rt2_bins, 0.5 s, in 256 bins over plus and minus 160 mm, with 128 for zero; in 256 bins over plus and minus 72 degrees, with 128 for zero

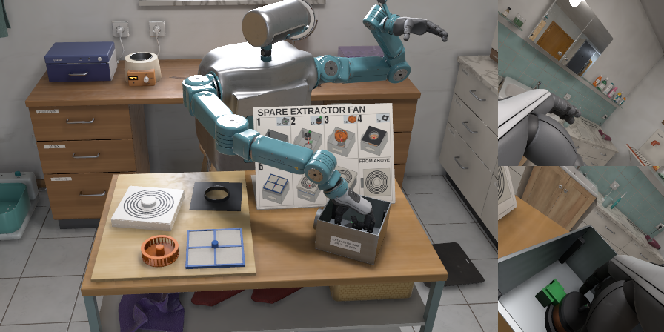R 693 -36 914, -2 0 -100, 65 76 -1, 43, tips 15 6 125, 15 86 125, 6 43 72. L 404 389 1310, 91 -40 -11, -41 -91 -5, 96, tips 15 12 123, 21 -106 124, 4 -106 125. Base. Camera 1605 -817 1818, -76 39 -52, 45 89 1

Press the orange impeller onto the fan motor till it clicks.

0 128 128 145 128 128 128 171 128 135 128 128 119 128 128 128 128 128 128 128 128 128 128 0 128 128 128 128 128 128 128 128 128 128 128 128
